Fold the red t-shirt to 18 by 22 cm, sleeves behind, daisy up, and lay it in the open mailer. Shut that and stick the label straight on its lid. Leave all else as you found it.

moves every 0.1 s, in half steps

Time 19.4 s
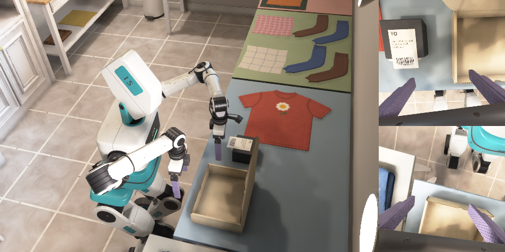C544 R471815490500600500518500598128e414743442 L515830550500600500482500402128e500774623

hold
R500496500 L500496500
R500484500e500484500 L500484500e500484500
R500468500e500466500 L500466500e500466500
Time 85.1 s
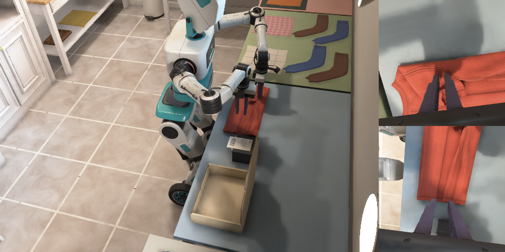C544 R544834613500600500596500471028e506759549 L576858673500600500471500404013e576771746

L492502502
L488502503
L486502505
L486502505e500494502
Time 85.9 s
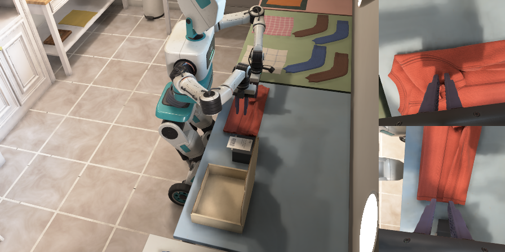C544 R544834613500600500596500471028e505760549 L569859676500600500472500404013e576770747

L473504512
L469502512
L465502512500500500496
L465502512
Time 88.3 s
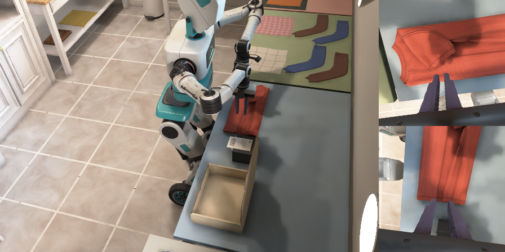C544 R544834613500600500596500471028e506759549 L552843679500600500472500404012e575761749

L499456490
L499464490
L500470492
L500478496
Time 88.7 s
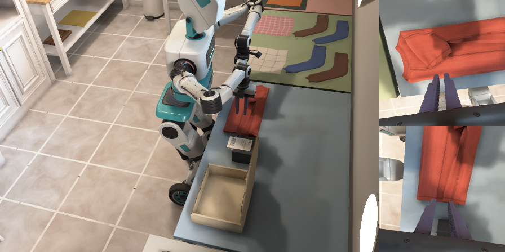C544 R544834613500600500596500471028e506759549 L551834676500600500471500404012e574757747

L500482496
hold
hold
hold
L500500500 B500500496
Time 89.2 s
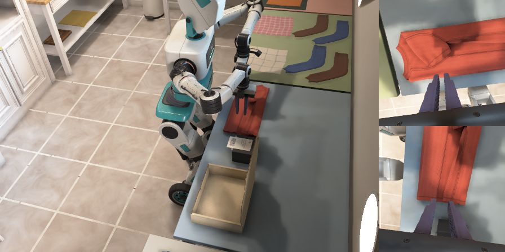C544 R544834613500600500596500471028e506759549 L551833676500600500471500404012e574756747

B500500482
B500500464
R498500498 L500500498 B500500449
B500500441
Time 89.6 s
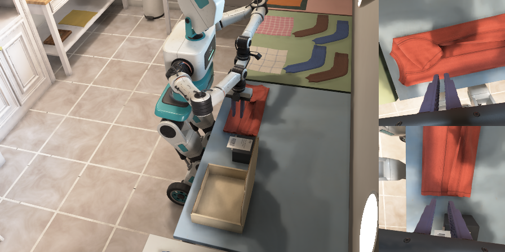C544 R539834608500600500593500464028e493759547 L551833670500600500464500407012e580756737

R500500498 L500500498500502500500 B500500439
B500500443
R500500500 B500500454
L500500502 B500500471
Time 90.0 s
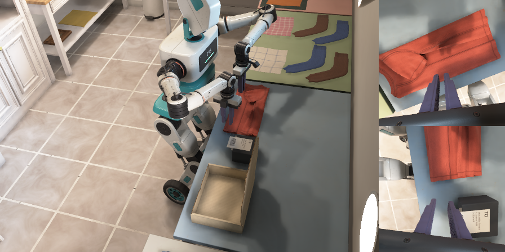C544 R524834596500600500585500447028e470759545 L548833655500600500447500416012e588756718

B500500489
R502500502 L502500502500498500500
hold
L500500500
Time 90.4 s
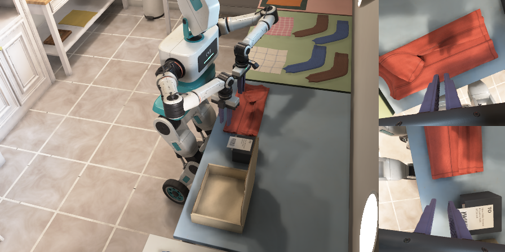C544 R523834596500600500584500445028e468759545 L548833654500600500446500416012e589756716

hold
hold
hold
R504500500500502500500
R506500502500506500500 L500500500500498500503
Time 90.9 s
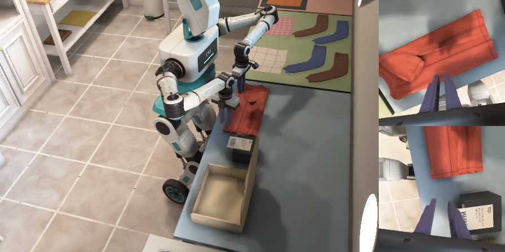C544 R523834596500600500583500444028e468759546 L547833654500600500446500416012e589756716

R508500501500508500500
R508500501500508500500 L498500500500498500500
R508500501500508500500 L498500500500498500500
R508500501500508500500 L498500500500498500500
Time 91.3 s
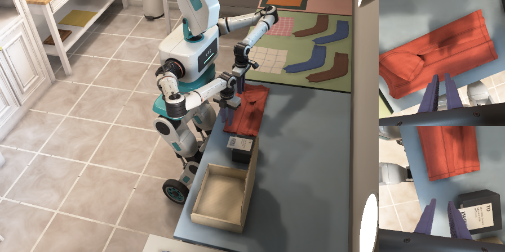C544 R525834596500600500579500439028e470759546 L547833654500600500447500415015e589756716

R510500501500508500500 L498500500500498500500
R512500501500510500503 L498500498500496500500
R512500501500512500500 L498500498
R512500501500512500504 L498500500500496500504
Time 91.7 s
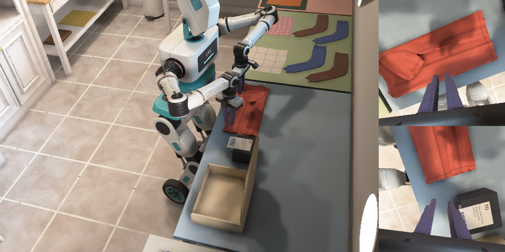C544 R527834596500600500575500434028e472758547 L547833654500600500449500414015e589756715

R514502503500512500500 L498502500500496500500
R516502503500514500500 L496502498500496500506
R518500503500516500500 L496502496500496500500
R520500503500518500500 L496500496500496500508
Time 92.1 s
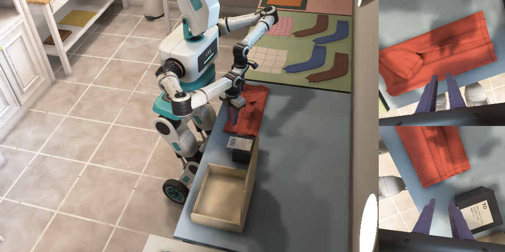C544 R531834597499600500566500425032e475758548 L546833654500600500452500412023e589755715

R522502503500518500500 L496502498500494500500
R522502503500520498504 L496502496500494500500
R522502505500522498500 L494502496500494500500
R524502504500522500506 L492502495500494500505
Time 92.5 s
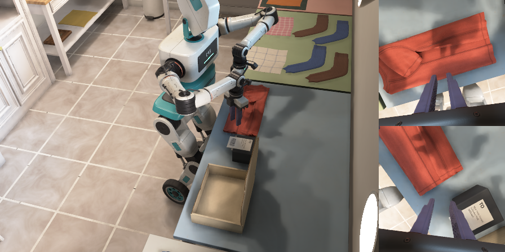C544 R536835598500600500554500416038e480758549 L545834653500600500456500410028e588755713

R526502506502524502500 L492502495500494500500
R530504506502528502500 L494504494500494500503
R532506506502530502500e527494512 L492504493500494500500
R534508506502530502504 L491504491500494500503
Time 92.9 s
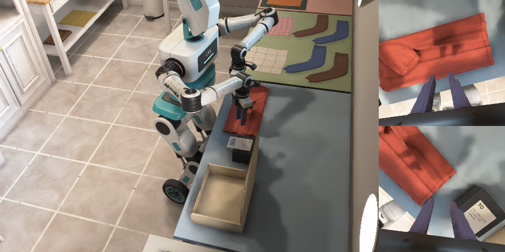C544 R543836599498600502534502406042e486757551 L543834651500600500460500408034e588755710

R536510506502532500500 L489506487500494498500
R537512508504532500500 L487508479502494498500
R535512508504530502500 L482510469502496498500
R532514506502532502504 L480512463502496498505
